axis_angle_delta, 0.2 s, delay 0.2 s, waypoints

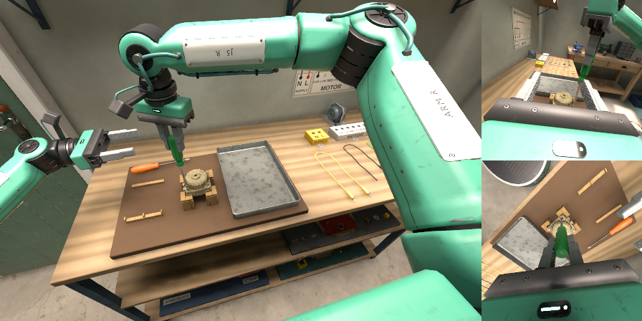R 545 38 281, 1 0 -100, 50 87 1, 21. L 618 152 259, 0 -100 2, -100 0 0, 75. Base. Camera 136 -20 582, 71 -19 -68, -26 -97 0

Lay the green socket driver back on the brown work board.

right position: 0.2 0.0 0.5; rotation: -0.01 0.01 -1.00 11.0; gripper: 0.0
left position: 0.1 -0.1 0.0; rotation: 0.81 -0.40 -0.43 0.5
base: 0.0 0.0 0.0
